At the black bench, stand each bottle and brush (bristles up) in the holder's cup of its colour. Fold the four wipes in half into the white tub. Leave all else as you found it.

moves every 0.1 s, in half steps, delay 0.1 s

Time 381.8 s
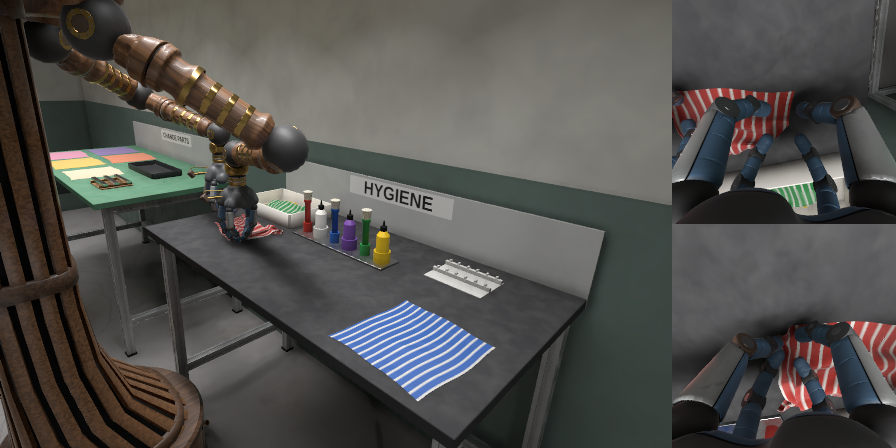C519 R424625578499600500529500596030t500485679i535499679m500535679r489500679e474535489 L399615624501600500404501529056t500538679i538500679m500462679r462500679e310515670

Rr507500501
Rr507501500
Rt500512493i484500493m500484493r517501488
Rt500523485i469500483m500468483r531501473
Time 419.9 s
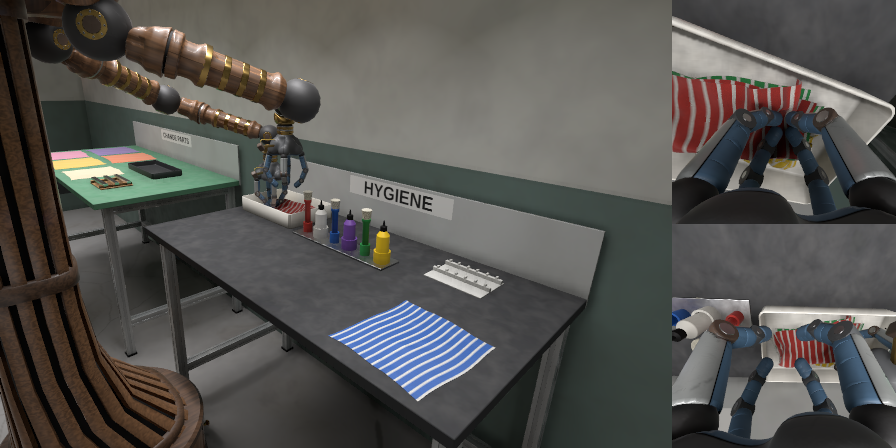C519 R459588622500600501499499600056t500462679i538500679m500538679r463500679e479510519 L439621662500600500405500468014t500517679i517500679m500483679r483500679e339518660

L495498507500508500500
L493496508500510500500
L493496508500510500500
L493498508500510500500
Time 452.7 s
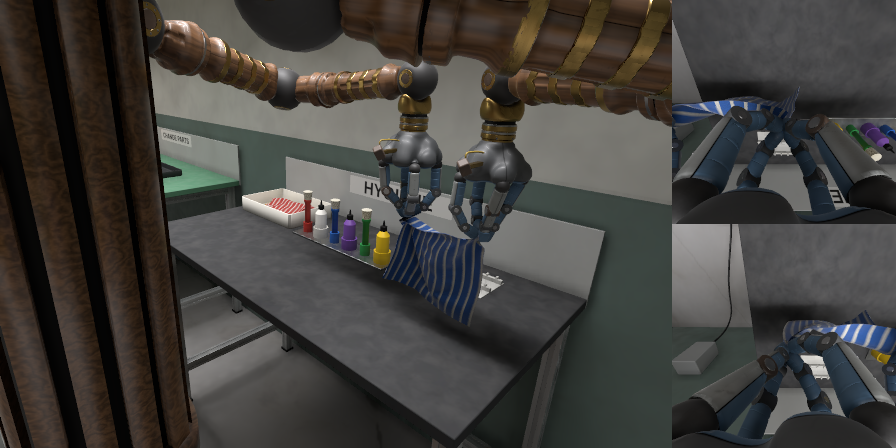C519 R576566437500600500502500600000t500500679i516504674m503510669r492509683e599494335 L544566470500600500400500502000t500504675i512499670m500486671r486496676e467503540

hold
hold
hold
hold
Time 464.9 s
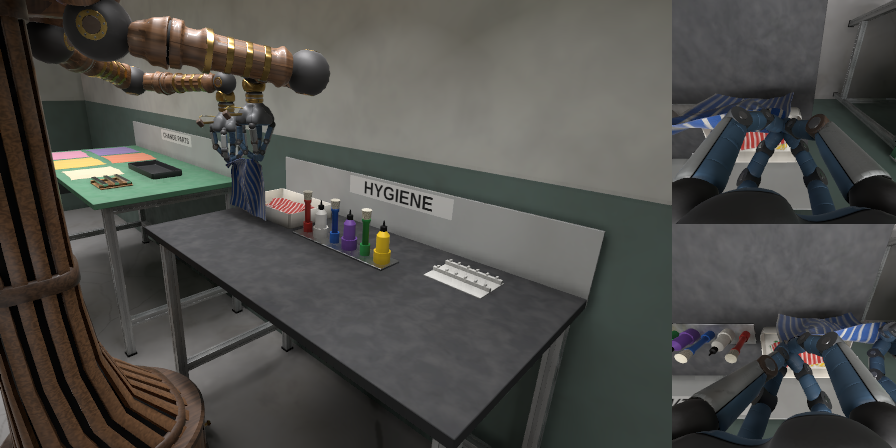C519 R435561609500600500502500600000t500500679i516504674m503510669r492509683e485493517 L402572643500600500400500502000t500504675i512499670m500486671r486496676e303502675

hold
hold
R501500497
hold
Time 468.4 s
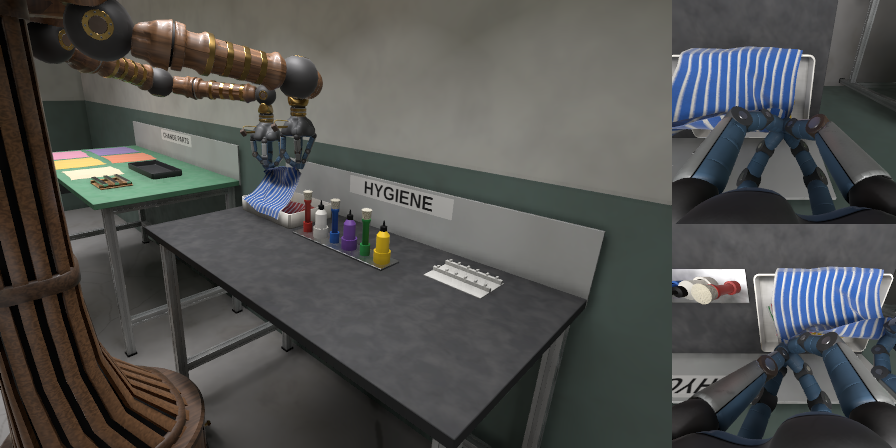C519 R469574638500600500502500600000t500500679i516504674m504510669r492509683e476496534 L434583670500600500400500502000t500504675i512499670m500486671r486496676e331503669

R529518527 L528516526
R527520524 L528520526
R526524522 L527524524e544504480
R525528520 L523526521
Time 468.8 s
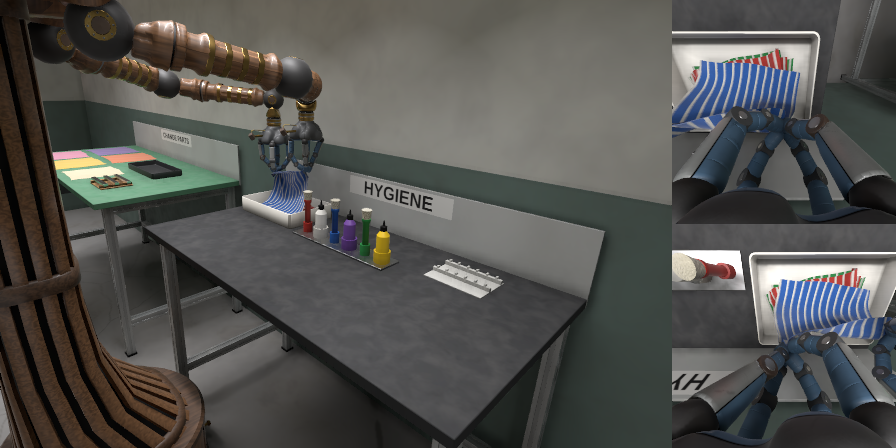C519 R477579645500600500502500600000t500500679i516504674m504510669r492509683e472496541 L442588678499600499400499502000t500504675i512499670m500486671r486496676e338504666

R519526517 L519524517
R514522513 L516522512
R509514509 L509514509
R505510504 L506510506
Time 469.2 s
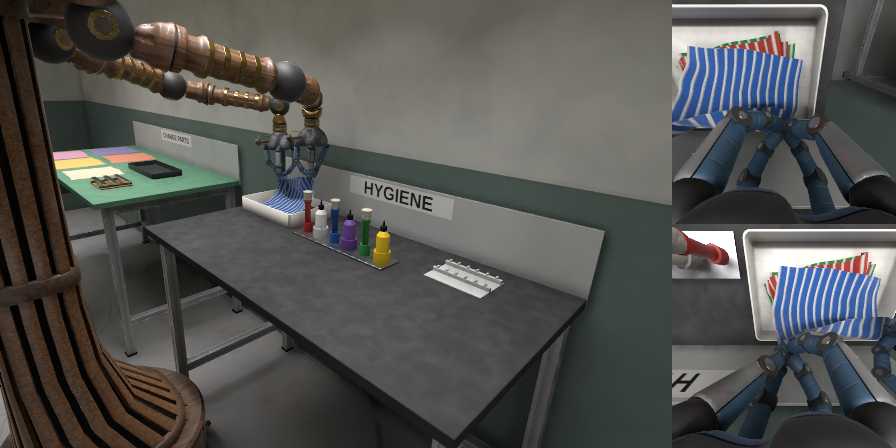C519 R481585650500600500502500600000t500500679i516504674m504510669r492509683e467499546 L447594682500600500400500502000t500504675i512499670m500486671r486496676e345505663

R501504502 L503504501
R501500497 L501500497
hold
hold
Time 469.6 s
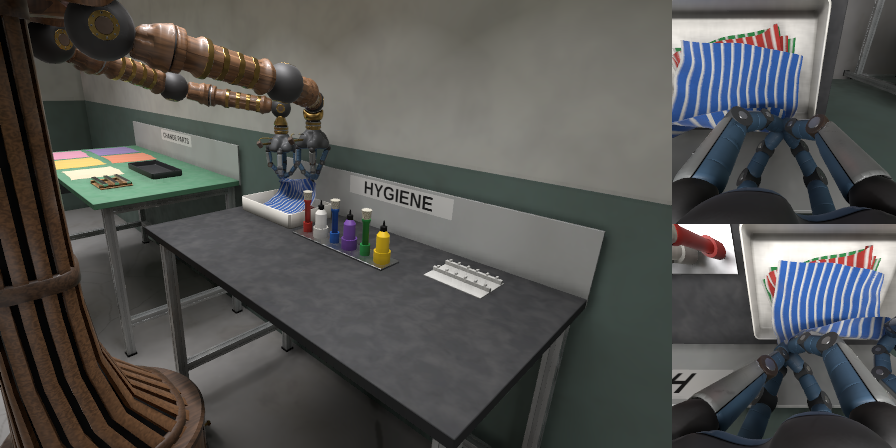C519 R483587651500600500502500600000t500500679i516504674m504510669r492509683e466499548 L448596683500600500400500502000t500504675i512499670m500486671r486496676e346506662

hold
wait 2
L496496497
hold
hold
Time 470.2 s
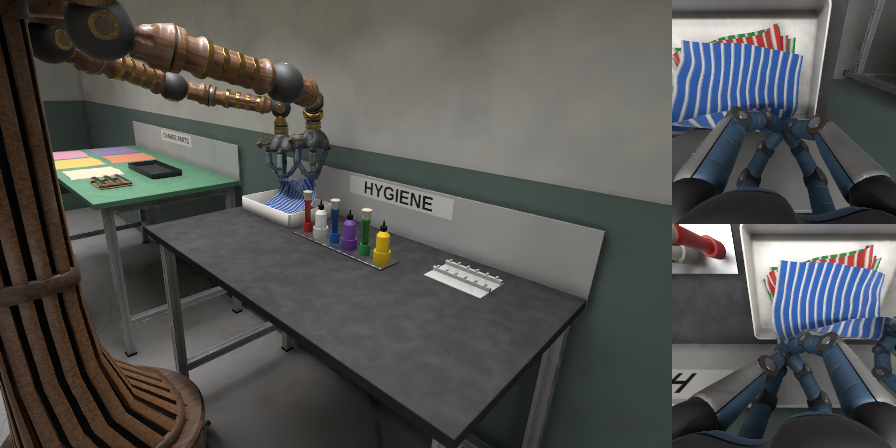C519 R483587651500600500502500600000t500500679i516504674m504510669r492509683e466499548 L448596683500600500400500502000t500504675i512499670m500486671r486496676e346506662

hold
hold
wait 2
R493500492 L497500495
R487502489 L493502492
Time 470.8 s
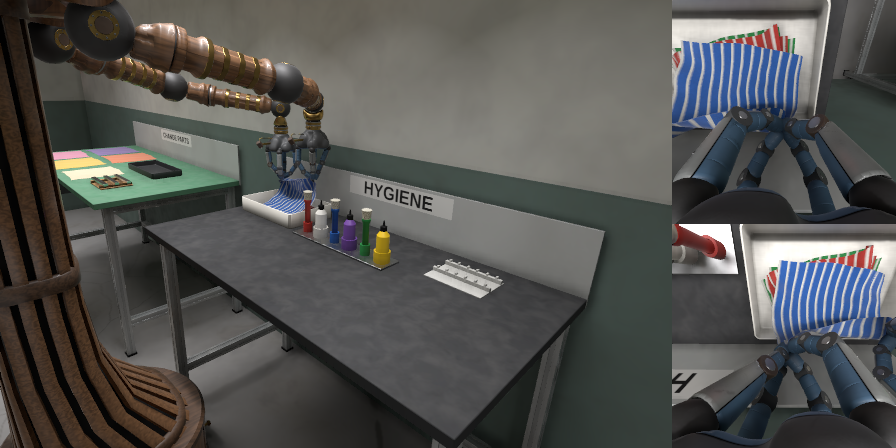C519 R483587651500600500502500600000t500500679i516504674m504510669r492509683e466499548 L447596683500600500400500502000t500504675i512499670m500486671r486496676e346506662

R481504483 L488506491
R475504480 L485506490
R470508475e508506489 L483508486
R468510472 L482510487
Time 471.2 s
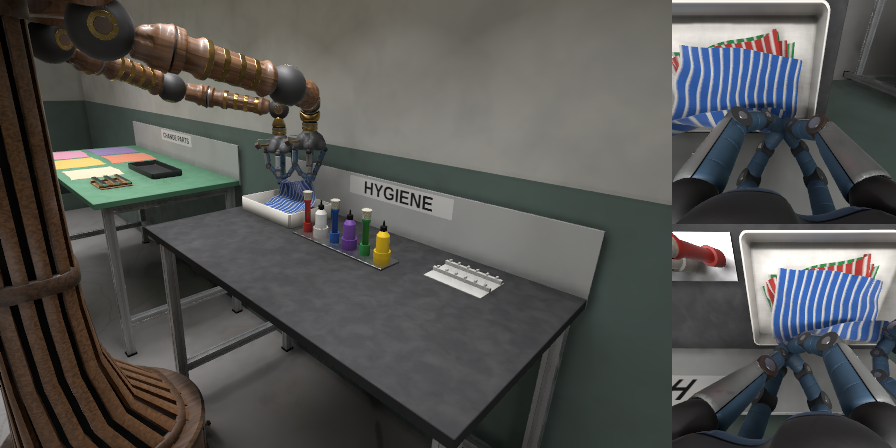C519 R479588648500600500502500600000t500500679i516504674m504510669r492509683e468501544 L445597682500600500400500502000t500504675i512499670m500486671r486496676e343507663

R468514472 L479512487
R468518472 L480512484
R468520475 L480512484e492506502
R469520476 L480510484
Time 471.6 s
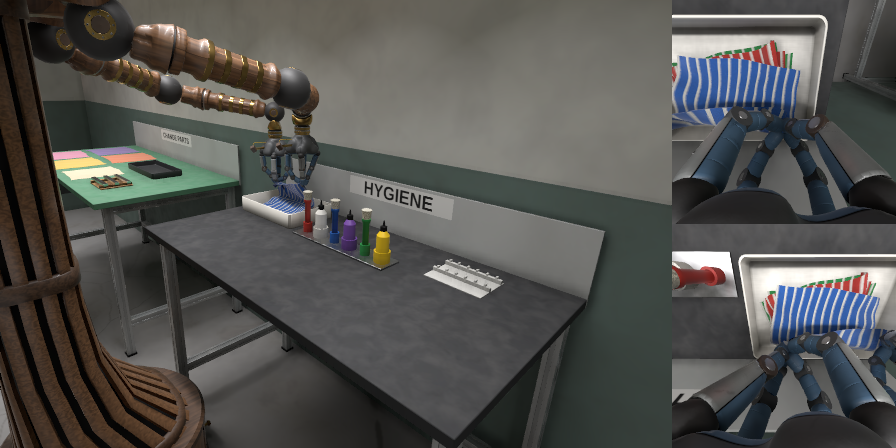C519 R472591642501600500502500600000t500500679i516504674m504510669r492509683e472503538 L441600679500600500400500502000t500504675i512499670m500486671r486496676e339510664

R471516477 L482508487
R478512480 L484508488
R482510485e498504501 L488504491
R487508489 L492502493
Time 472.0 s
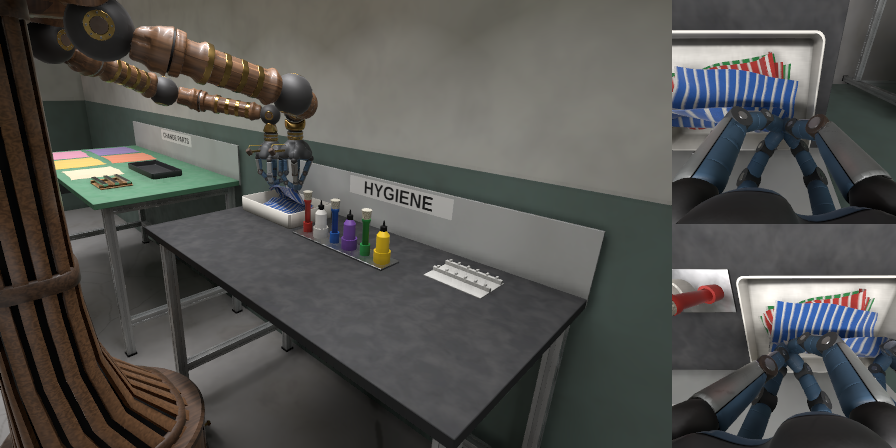C519 R466595638501600500502500600000t500500679i516504674m504510669r492509683e473507534 L437602677500600500400500502000t500504675i512499670m500486671r486496676e335511666

L495500496
hold
R498498497 L499498498
R498498497
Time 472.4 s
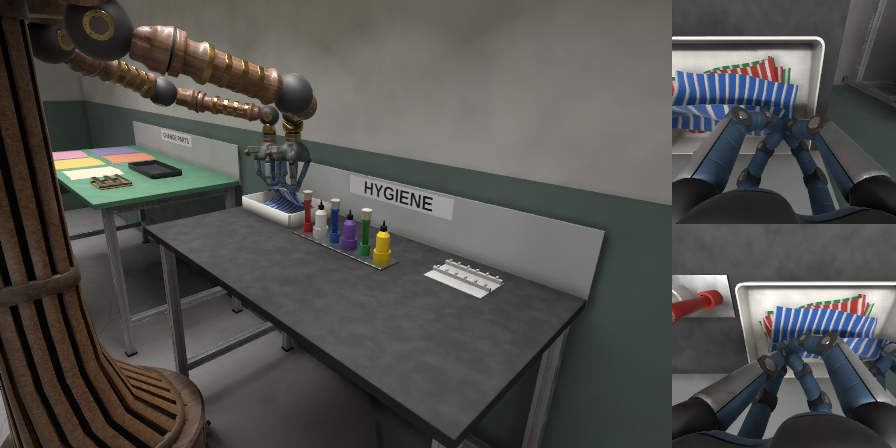C519 R465597637500600500502500600000t500500679i516504674m504510669r492509683e473507534 L437603676500600500400500502000t500504675i512499670m500486671r486496676e334511666

hold
R498502497 L498500497
R495508496 L495504496
R494516494 L494508497
R493520492 L493510495
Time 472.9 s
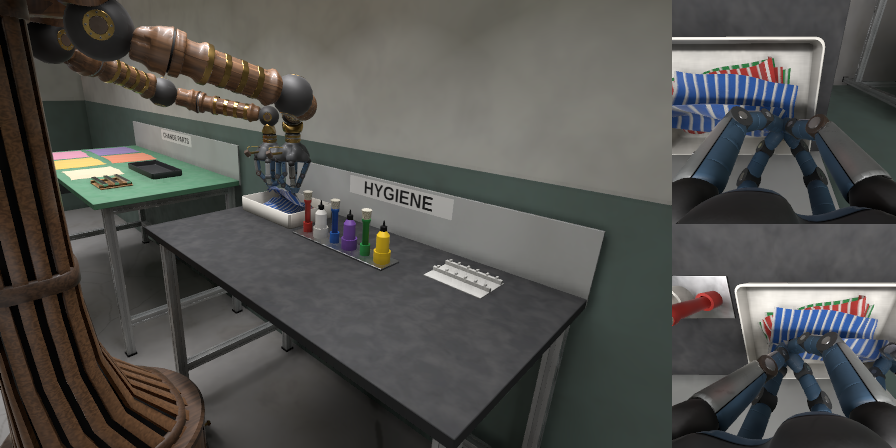C519 R464598637500600500502500600000t500500679i516504674m504510669r492509683e473507534 L436604676500600500400500502000t500504675i512499670m500486671r486496676e334512666

R490526490 L492514493
R490530490 L492518493
R490534490 L494520494
R491536491 L495522496
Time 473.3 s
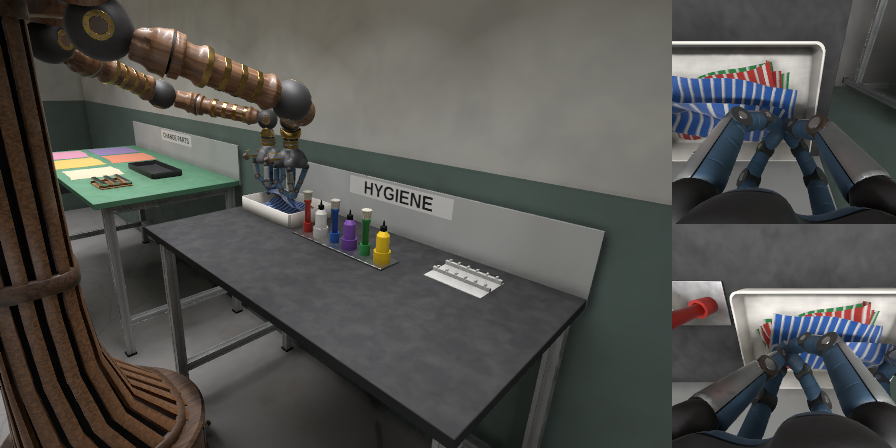C519 R462604635500600500502500600000t500500679i516504674m504510669r492509683e472511533 L435607675500600500400500502000t500504675i512499670m500486671r486496676e333514665

R493536492e489516509 L496522497
R494534494 L497520499
R494528494 L499516498
R494524494 L499514498
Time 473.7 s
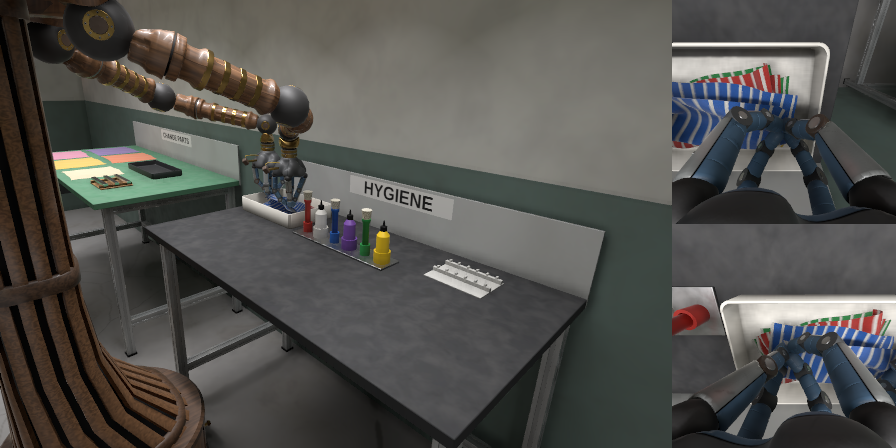C519 R461611634500600500502500600000t500500679i516504674m504510669r492509683e471515533 L434612675500600500400500502000t500504675i512499670m500486671r486496676e333516664

R498516497 L500510500
R498512497 L502506499
hold
hold
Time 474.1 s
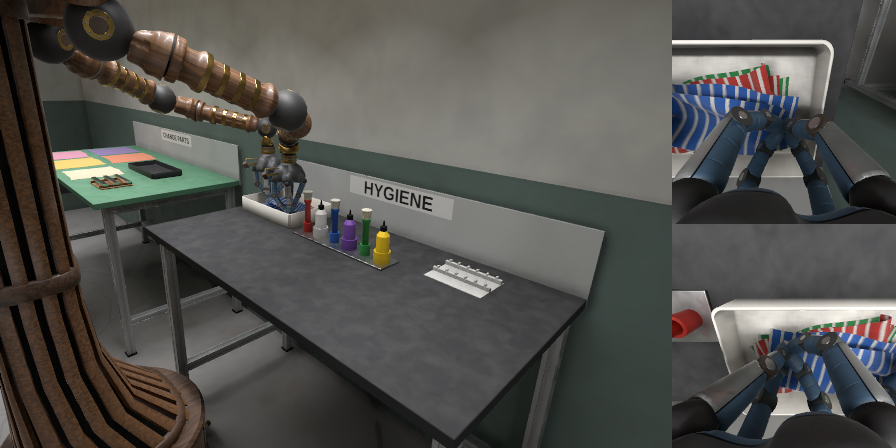C519 R460616634500600500502500600000t500500679i516504674m504510669r492509683e469517533 L434615675500600500400500502000t500504675i512499670m500486671r486496676e333518663

R499498498
hold
Rt500531477m496481487r551492459 Lt500477483
Rt500520486i477496485m496489494r537492473 L498498497t500487489i488501492m500516491r526504481
Rt500495497i495496497m496504504r507493492 Lt500507499i502501503m500500502r505504496
Rt500476500i509496504m496515510r484492498 Lt500520503i513501508m500488507r490504502
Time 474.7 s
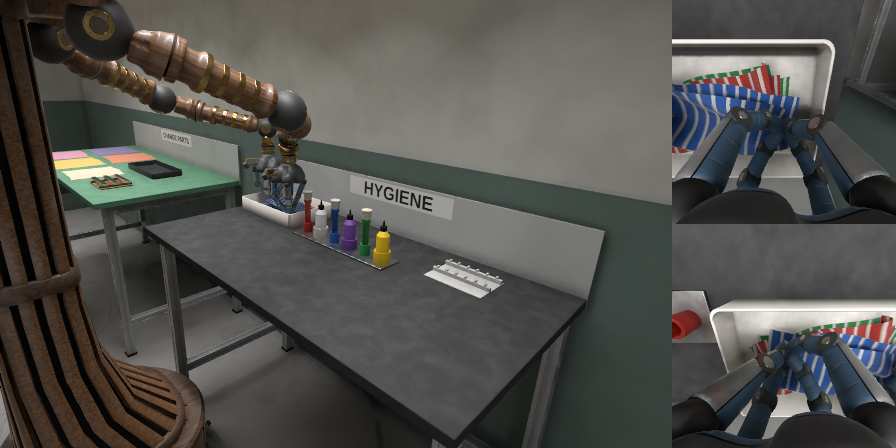C519 R460617634500600500502500600000t500500679i516504675m504510668r492509682e469517533 L434615675500600500400500502000t500505675i512499670m500486671r486496676e333518663

Rt500476500i511497504m497519511r485496496 Lt500520503i516499509m500484509r488502503
Rt500478501i511499504m497516508r485496498 Lt500516503i512499506r487501503
Rt500492500i505500502m500506503 Lt500505501i505500502m500495502r494500501
Ri501500501m500501501r495497501
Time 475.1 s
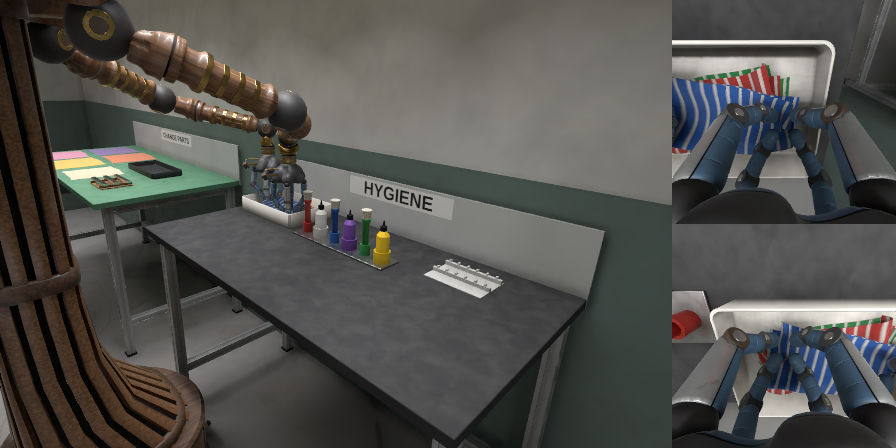C519 R460617634500600500502500600032t500474679i526500678m500526679r478503678e469517533 L434615675500600500400500502033t500527678i526500679m500474679r475500679e333518663

Rt500502500i499500500m500499500
R498496497m500499499 L498496497t500499500
Rt500501500
L496496497
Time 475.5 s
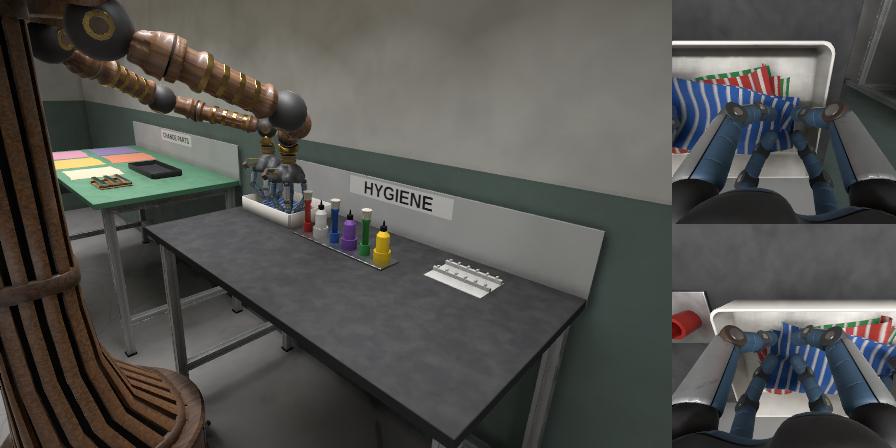C519 R460616634500600500502500600034t500473679i527500679m500527679r473500679e469517533 L434615675500600500400500502034t500527679i527500679m500473679r473500678e333518663

L496498497
L498498497
L497498495
R498498497
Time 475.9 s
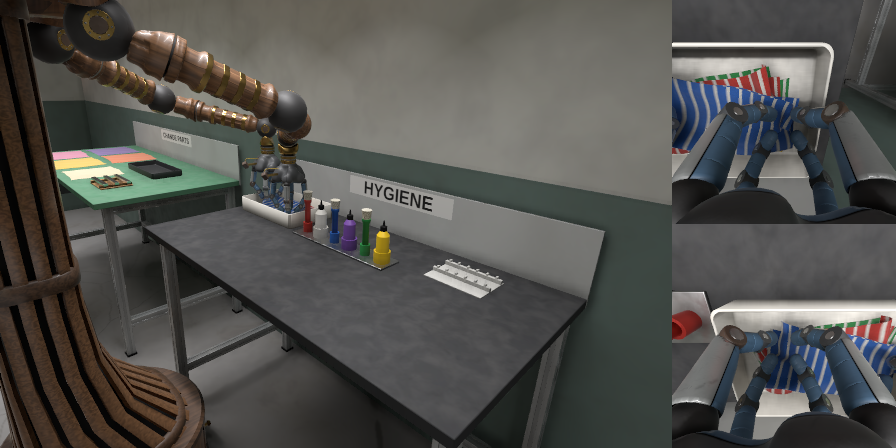C519 R460616634500600500502500600033t500473679i527500679m500527679r473500679e469517533 L434615675500600500400500502034t500527679i527500679m500473679r473500678e333518663

R498496497 L498496497e511494499
L498496497
hold
hold
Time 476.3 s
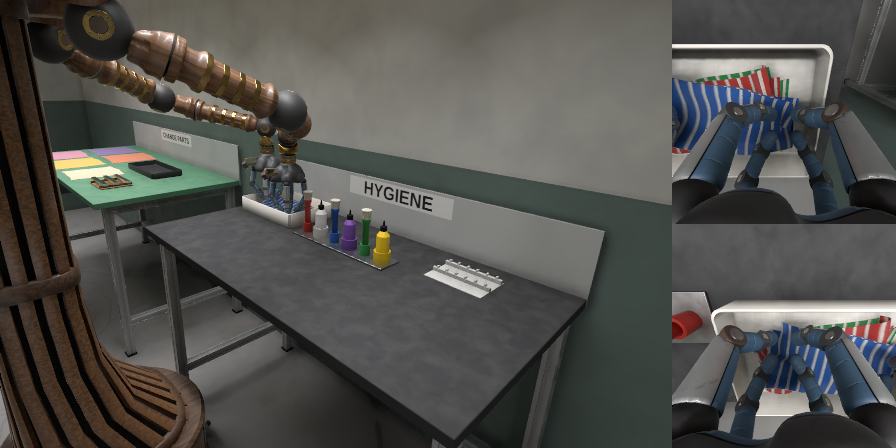C519 R460616633500600500502500600033t500473679i527500679m500527679r473500679e470517533 L434615675500600500400500502034t500527679i527500679m500473679r473500678e333517664

L498498497
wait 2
R498490497 L498490497
R498482497 L498480497
R499472498 L501468497
R499464498 L500460496
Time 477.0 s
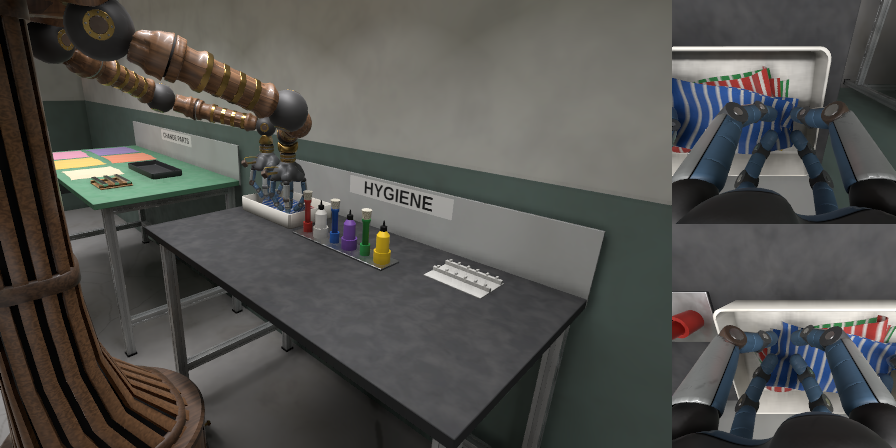C519 R460614633500600500502500600034t500473679i527500679m500527679r473500679e470517532 L433613674500600500400500502034t500527679i527500679m500473679r473500678e332516664

R498454497e509476504 L497452490
R498448492e512472500 L491446484
R492448486e511476496 L484448475
R489448483 L478452469
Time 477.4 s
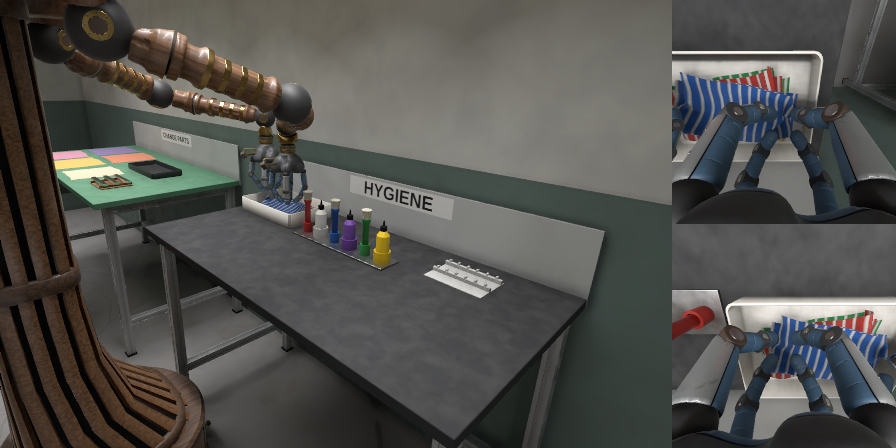C519 R460605633500600500502500600034t500473679i527500679m500527679r473500679e473512531 L433603673500600500400500502034t500527679i527500679m500473679r473500678e330512667

R485450481 L476456465
R486452478 L474458466e483482511
R487460480 L478464469
R489468481 L481470474
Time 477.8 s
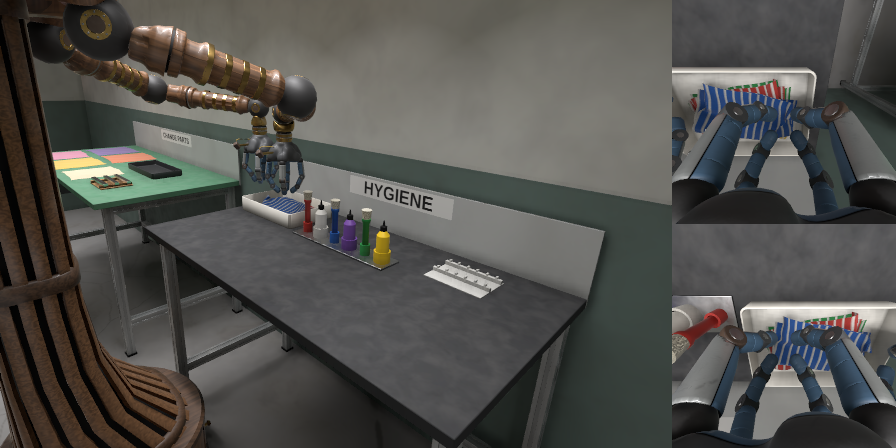C519 R457596630501600501502499600034t500473679i527500679m500527679r473500679e477507527 L428595667501600501400501502034t500527679i527500679m500473679r473500678e324509670

R492476486 L487478480
R492482490 L490484485
hold
R498496497
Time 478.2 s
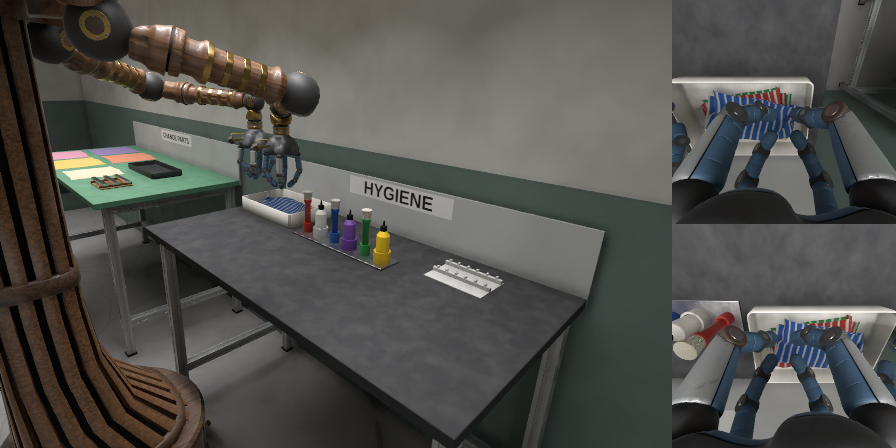C519 R455589627500600500502500600034t500473679i527500679m500527679r473500679e478506525 L425589662500600500400500502034t500527679i527500679m500473679r473500678e321507671

hold
L498498497
R498496497t500497500i502500500m500503500r497500500 Lt500503500i503500500m500497500r497500500
R495492491t500492500i508500500m500508500r492500500e501492502 L493494492t500509500i509500500m500492500r492500500
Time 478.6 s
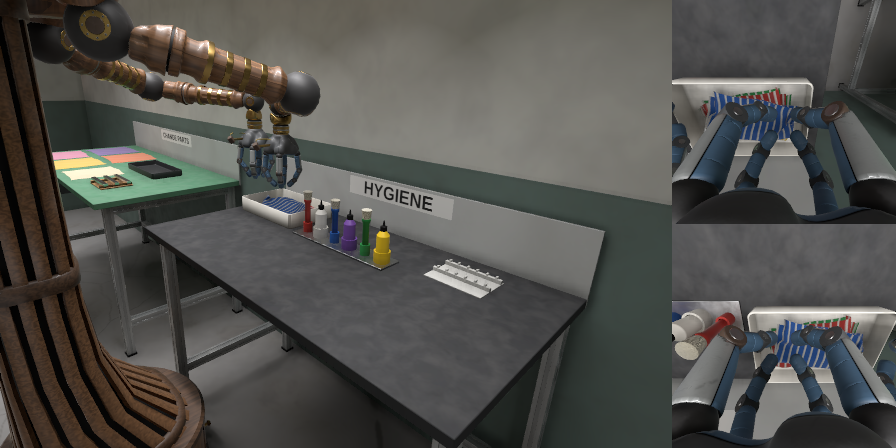C519 R455589626500600500502500600034t500473679i527500679m500527679r473500679e478505525 L424588662500600500400500502034t500527679i527500679m500473679r473500678e320507671

R490490485t500487500i513500500m500513500r487500500 L486490487t500514500i514500500m500487500r487500500
R483484477t500484500i517500500m500517500r483500500 L476486481t500516500i517500500m500483500r483500501
R478480469t500483500i518500500m500518500r482500500 L469482476t500517500i518500500m500482500r482500501
R472472463t500483500i518500500m500518500r482500500 L462478469t500517500i518500500m500482500r482500500
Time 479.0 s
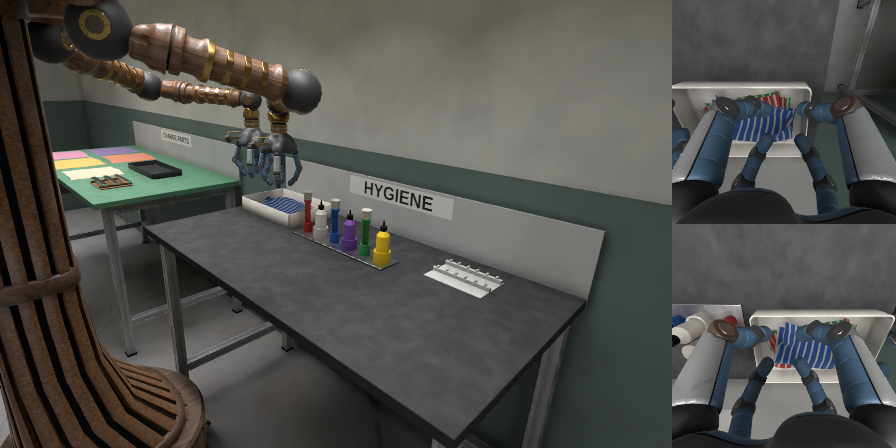C519 R453587624500600500502500600059t500460679i539500679m500539679r461500679e480504523 L421587660500600500400500502061t500541679i540500679m500461679r460500679e318507672

R467470457t500483500i518500500m500518500r482500500 L456476465t500517500i518500500m500482500r482500500e472492507
R466468455t500487500i515500500m500515500r485500500 L453474464t500512500i514500500m500486500r486500500e470490508
R468468454i509500500m500509500r491500500e512488480 L453472464t500507500i508500500e469492506
R468470451e511488478 L453474464e471494505
